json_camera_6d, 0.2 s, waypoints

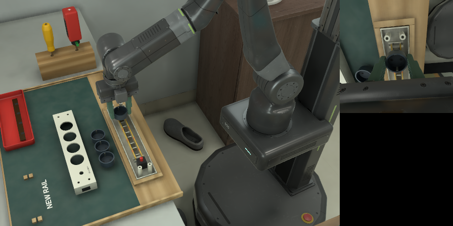R -148 -3 1204, 0 70 71, 92 -27 27, 41. Camera 910, 0 -71 -71
{"arm": {"position": [-0.148, -0.003, 1.204], "rotation": [-0.381, -0.657, 0.650, 0.925, -0.267, 0.272], "gripper": 0.041}}

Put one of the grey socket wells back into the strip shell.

{"arm": {"position": [-0.147, -0.003, 1.206], "rotation": [-0.382, -0.658, 0.649, 0.924, -0.267, 0.272], "gripper": 0.033}}
